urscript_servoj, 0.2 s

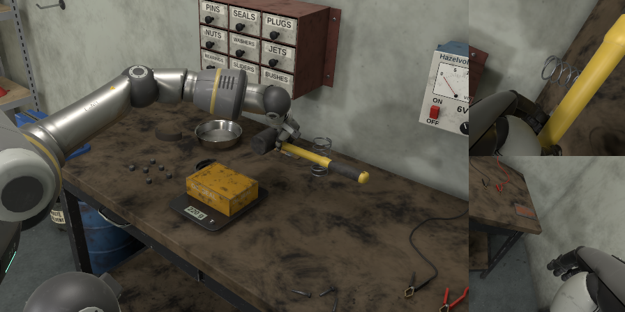R joints 111 76 -49 129 -96 96 -131, 535 -291 252, 0 0 -100, 100 0 0, 81, tips 13 -10 103, 18 89 104, 3 90 105, -11 90 102, -24 88 86. L joints -43 130 55 64 69 -74 57, 740 519 114, -22 21 -95, -70 -71 0, 11, tips 13 -28 104, 19 -51 104, 6 -54 105, -8 -35 47, -18 -35 43. Torso joints 164. Camera 552 -567 728, 5 86 -51, 100 -6 0
servoj([1.9372, 1.3334, -0.8548, 2.2439, -1.6826, 1.6779, -2.2935]) # right
rq_move(0) # right
set_thumb([0.013, -0.010, 0.103]) # right
set_index([0.018, 0.089, 0.104]) # right
set_middle([0.003, 0.090, 0.105]) # right
set_ring([-0.011, 0.090, 0.102]) # right
set_little([-0.024, 0.088, 0.086]) # right
servoj([-0.7549, 2.2618, 0.9663, 1.1215, 1.2129, -1.2838, 0.9930]) # left
rq_move(219) # left
set_thumb([0.013, -0.028, 0.104]) # left
set_index([0.019, -0.051, 0.104]) # left
set_middle([0.006, -0.054, 0.105]) # left
set_ring([-0.008, -0.035, 0.047]) # left
set_little([-0.018, -0.035, 0.043]) # left
set_torso([0.164])

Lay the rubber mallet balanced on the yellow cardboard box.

servoj([1.9349, 1.3363, -0.8555, 2.2448, -1.6827, 1.6750, -2.2945]) # right
servoj([-0.6860, 2.1936, 0.9353, 1.3169, 1.1711, -1.3654, 1.0669]) # left
rq_move(255) # left
set_thumb([0.014, -0.050, 0.095]) # left
set_index([0.018, -0.040, 0.100]) # left
set_middle([0.005, -0.042, 0.100]) # left
